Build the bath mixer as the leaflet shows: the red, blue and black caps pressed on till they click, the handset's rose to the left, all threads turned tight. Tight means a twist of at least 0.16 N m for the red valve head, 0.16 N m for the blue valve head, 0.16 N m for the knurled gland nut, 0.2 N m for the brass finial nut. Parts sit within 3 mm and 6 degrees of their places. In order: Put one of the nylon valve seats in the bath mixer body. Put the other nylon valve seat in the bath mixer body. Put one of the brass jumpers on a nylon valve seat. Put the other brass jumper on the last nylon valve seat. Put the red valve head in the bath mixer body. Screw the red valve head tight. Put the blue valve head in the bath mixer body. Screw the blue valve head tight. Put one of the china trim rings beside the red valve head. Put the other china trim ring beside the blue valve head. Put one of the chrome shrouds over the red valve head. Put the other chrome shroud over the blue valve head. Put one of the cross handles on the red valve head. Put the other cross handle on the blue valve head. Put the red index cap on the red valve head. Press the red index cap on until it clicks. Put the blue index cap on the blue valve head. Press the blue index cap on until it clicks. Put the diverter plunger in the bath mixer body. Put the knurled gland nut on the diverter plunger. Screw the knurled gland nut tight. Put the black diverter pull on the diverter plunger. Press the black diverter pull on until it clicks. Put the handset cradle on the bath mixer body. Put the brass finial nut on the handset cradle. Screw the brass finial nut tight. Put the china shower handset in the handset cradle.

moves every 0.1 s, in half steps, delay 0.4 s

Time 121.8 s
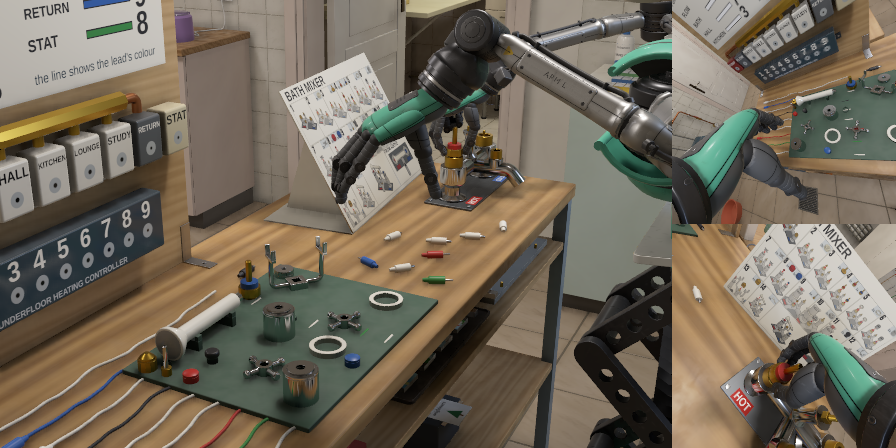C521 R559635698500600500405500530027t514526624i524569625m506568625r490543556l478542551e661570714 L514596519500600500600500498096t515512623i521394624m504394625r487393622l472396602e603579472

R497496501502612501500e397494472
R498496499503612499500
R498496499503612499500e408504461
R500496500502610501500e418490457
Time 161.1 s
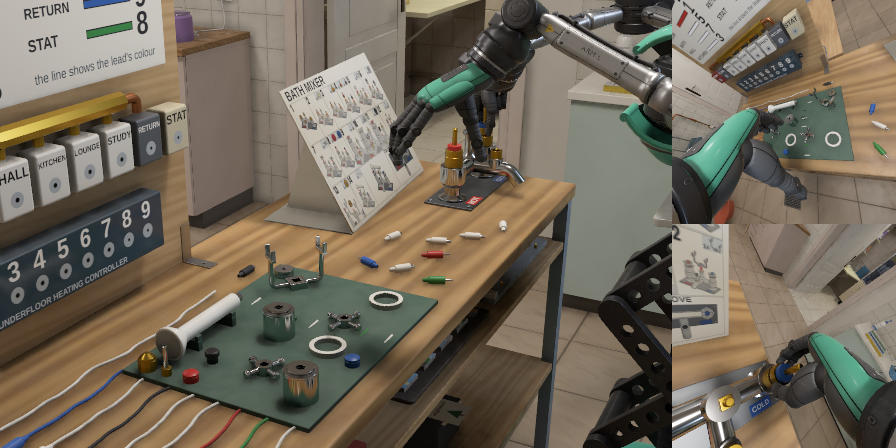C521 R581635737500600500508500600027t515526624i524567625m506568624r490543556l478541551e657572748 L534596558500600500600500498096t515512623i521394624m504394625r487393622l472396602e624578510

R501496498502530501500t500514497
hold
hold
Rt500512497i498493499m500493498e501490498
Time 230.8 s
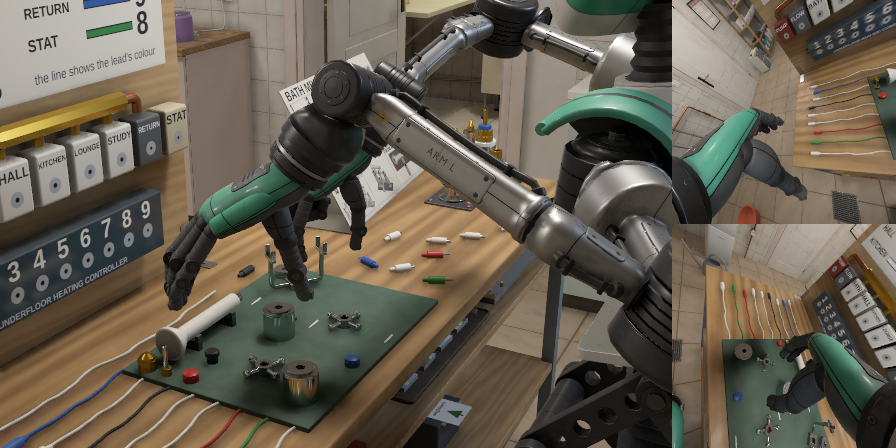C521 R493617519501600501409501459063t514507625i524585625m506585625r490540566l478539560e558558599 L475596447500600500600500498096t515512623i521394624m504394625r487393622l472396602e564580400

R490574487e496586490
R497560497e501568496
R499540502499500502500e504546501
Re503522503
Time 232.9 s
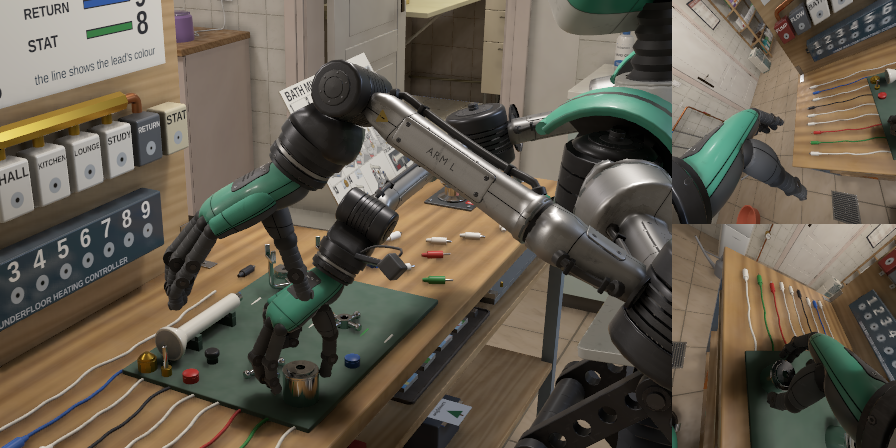C521 R485653505500600500410500456057t515511625i524583625m506583625r490540566l479539560e553598587 L475596447500600500600500498096t515512623i521394624m504394625r487393622l472396602e564579400

Rt500501500i500499500m500499500
Rt500503499i500501500m500500499r500500499l500500499
Rt500509498i499498499m500498498r500500497l500500498
R500496500t501513498i499494499m500495499l500500497
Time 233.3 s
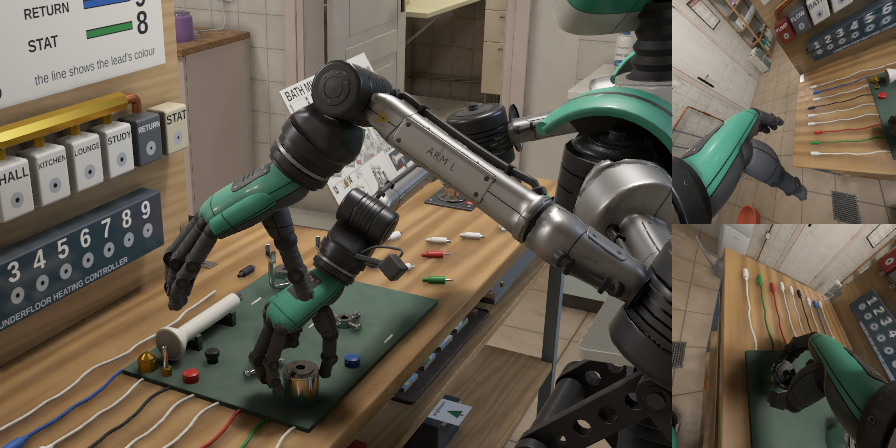C521 R485653505500600500410500456047t515515625i524577625m506577625r490540566l479539560e553598587 L475596447500600500600500498096t515512623i521394624m504394625r487393622l472396602e564580400

R500486500m500495499r500500497
R500468500t501513498i499493499m500491498r500500497l501501497
R500446500i499492499r500500497
R502426501r500500497l501501498
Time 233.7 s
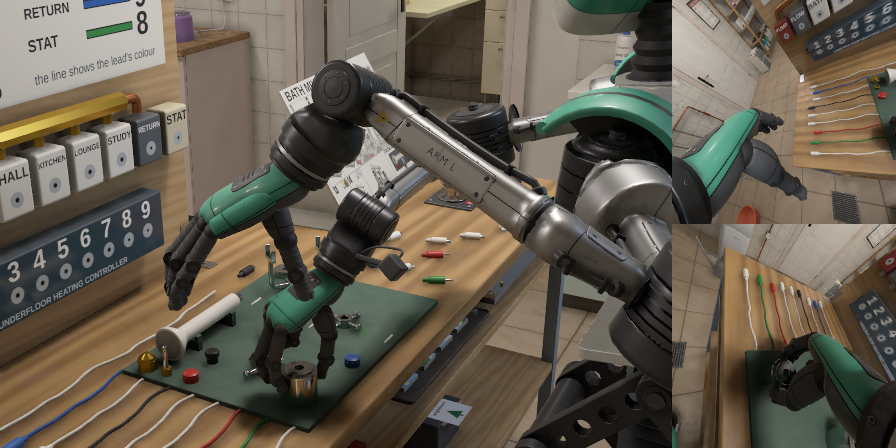C521 R486653505500600500410500456041t515519624i524575625m506576625r490540564l479539558e553598587 L475596447500600500600500498096t515512623i521394624m504394625r487393622l472396602e564580400

R502412501r500500497l500500498
R501408503e493442508
R506408513500502500500t500514497r500501497l500500498e495422517
R509412527e502416527
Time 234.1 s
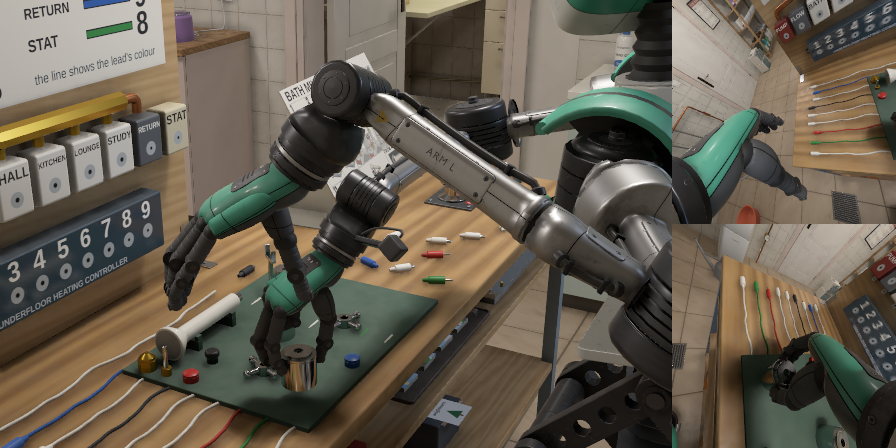C521 R485640505500600500410500456040t515519624i523574625m506575625r490540560l479540554e553594588 L475596447500600500600500498096t515512623i521394624m504394625r487393622l472396602e564580400

R514418540501504498500e513418538
R517428548501504498500r499501499l500501499e520428542
R515446543e518454535
R512464530500502500500
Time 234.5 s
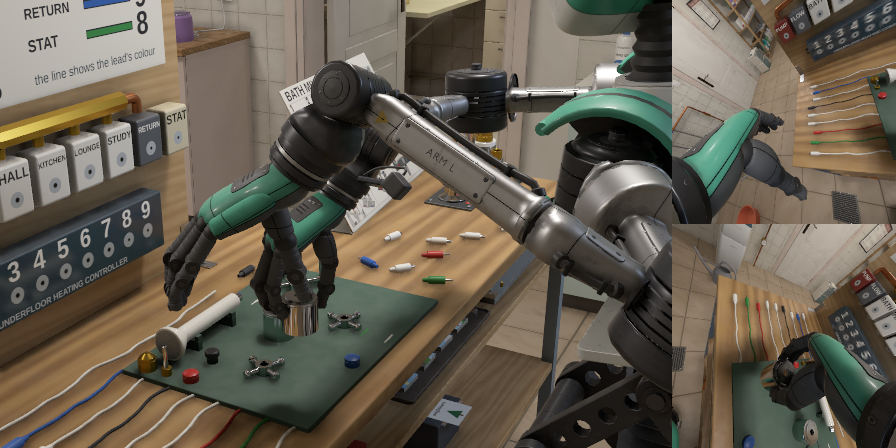C521 R487621508499600500410499457040t515519624i523574625m506575625r490541557l479540552e552579592 L475596447500600500600500498096t515512623i521394624m504394625r487393622l472396602e564580400

R505480515i500494499r500502499l500501499
hold
hold
hold
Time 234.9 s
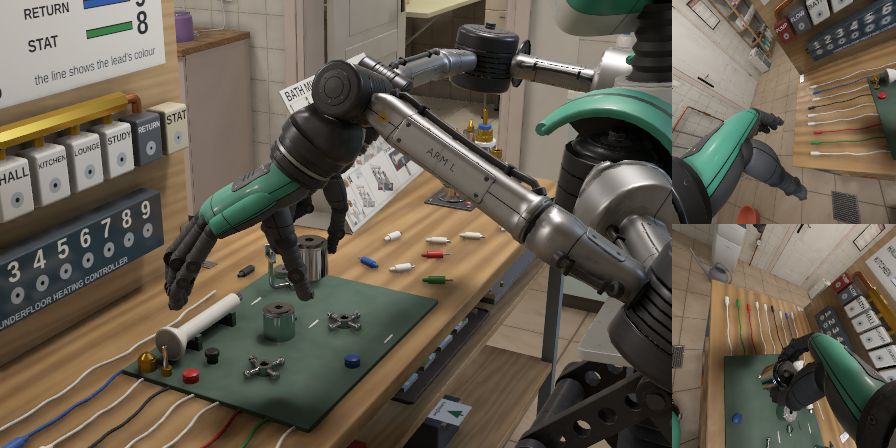C521 R490611516499600500409500459040t515519624i523574625m506575625r490541556l478541551e556569599 L475596447500600500600500498096t515512623i521394624m504394625r487393622l472396602e564580400

hold
R508498518500502500500
R516498541500504500500
R525498566500506500500
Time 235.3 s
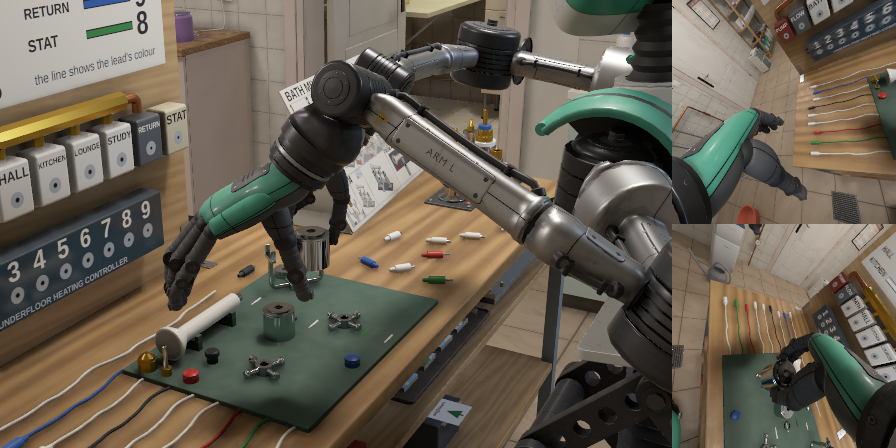C521 R490610516500600500409500459040t515519624i524574625m506575625r490543556l478542550e556568599 L475596447500600500600500498096t515512623i521394624m504394625r487393622l472396602e564580400

R533498584500506500500
R537500597501506498500e556502581
R537500601499508497500t502514497e565500580
R537498601501508498500
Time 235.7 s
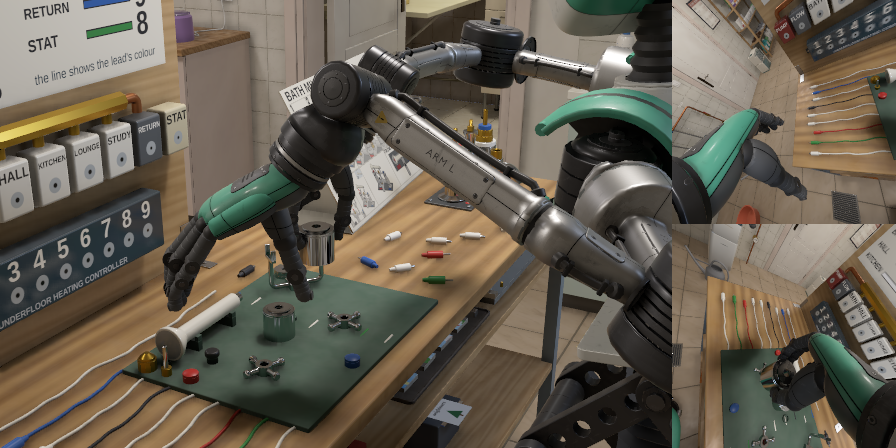C521 R494610526499600500407499462040t515519624i524574625m506575625r490543556l478542550e559569607 L475596447500600500600500498096t515512623i521394624m504394625r487393622l472396602e564580400

R540498600501508498500
R540500600501508498500
R539500602501508498500
R539498602501508498500e586508549
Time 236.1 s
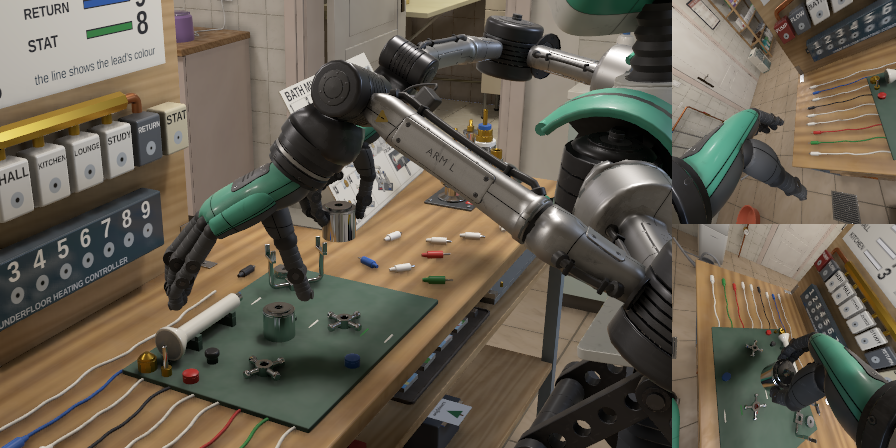C521 R502610548499600500405499468040t516519624i524574625m506575625r490543556l478542550e573570623 L475596447500600500600500498096t515512623i521394624m504394625r487393622l472396602e564580400

R539498602501508498500e589502542
R539498602500506500500e592506534
R540500600500506500500e592512528
R538498599501508498500e587508520
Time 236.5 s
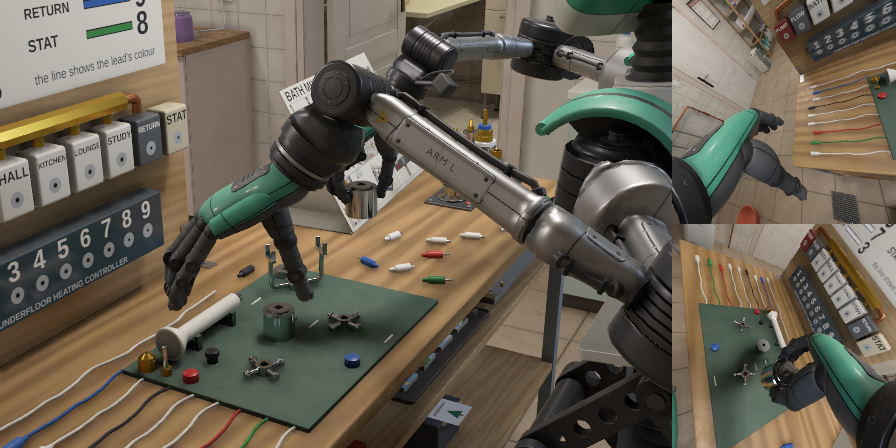C521 R510610570500600500404500474040t516519624i524574625m506575625r490543556l478542550e590573636 L475596447500600500600500498096t515512623i521394624m504394625r487393622l472396602e564580400

R537498601501508498500e585510514
R537498601500508500500e585506508 Le500498500
R540502600501508498500
R537494601501508498500
